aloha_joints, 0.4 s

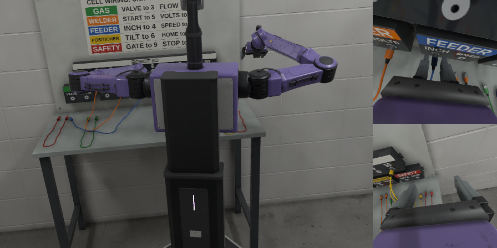R joints 98 72 102 125 45 76 25, 556 -224 1108, 79 18 -59, 23 -97 0, 94. L joints 90 82 83 122 27 72 46, 551 377 921, 66 17 -73, 24 -97 0, 30. Torso joints 702. Base. Camera -1446 -211 1628, 90 16 -41, 15 -99 -6
[1.564, 1.438, 1.443, 2.122, 0.467, 1.254, 0.807, 0.31, 1.716, 1.252, 1.779, 2.189, 0.790, 1.328, 0.443, 1.00, 0.702, 0.000, 0.000, 0.000]

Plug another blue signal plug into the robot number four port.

[1.701, 1.609, 1.532, 2.213, 0.607, 1.399, 0.589, 0.31, 1.718, 1.251, 1.779, 2.187, 0.791, 1.330, 0.441, 1.00, 0.702, 0.000, 0.000, 0.000]
